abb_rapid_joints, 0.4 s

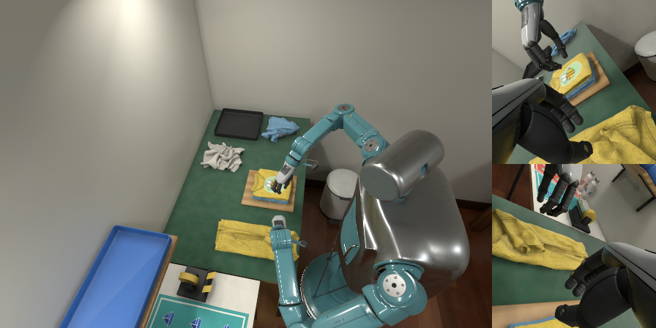R joints 49 71 -53 132 67 -53 8, 405 -207 150, 4 4 -100, 65 75 5, 24, tips 15 27 124, 21 67 125, 4 66 125. L joints 59 29 -62 116 64 -70 -5, 398 2 142, 1 -4 -100, -20 98 -4, 24, tips 15 -27 124, 21 -66 125, 4 -66 125. Torso joints 297. Base. Camera 397 477 1195, 15 -60 -78, -98 -17 -5
T_ROB_R: MoveAbsJ [49.4,70.7,-53.2,131.7,67.4,-52.6,8.4], vmax, fine, tool0;
T_ROB_R: g_MoveTo 24.4;
T_ROB_R: Set_thumb [15.1,27.0,124.5];
T_ROB_R: Set_index [21.1,66.6,125.1];
T_ROB_R: Set_middle [4.5,66.2,125.1];
T_ROB_L: MoveAbsJ [58.6,28.9,-61.7,116.4,64.3,-70.4,-4.5], vmax, fine, tool0;
T_ROB_L: g_MoveTo 24.2;
T_ROB_L: Set_thumb [14.9,-27.1,124.3];
T_ROB_L: Set_index [21.4,-66.4,124.9];
T_ROB_L: Set_middle [4.1,-66.2,125.1];
Set_torso [297.1];
Set_base [0.0,0.0,0.0];

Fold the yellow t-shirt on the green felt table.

T_ROB_R: MoveAbsJ [51.0,57.2,-57.0,132.4,58.9,-60.7,12.4], vmax, fine, tool0;
T_ROB_R: g_MoveTo 24.9;
T_ROB_R: Set_thumb [15.0,26.9,124.2];
T_ROB_R: Set_index [20.5,67.3,125.2];
T_ROB_R: Set_middle [4.5,65.4,125.3];
T_ROB_L: MoveAbsJ [54.0,36.8,-59.6,124.0,58.8,-69.6,3.9], vmax, fine, tool0;
T_ROB_L: Set_thumb [15.0,-27.6,124.5];
T_ROB_L: Set_index [21.4,-66.3,124.9];
Set_base [0.2,0.0,0.0];
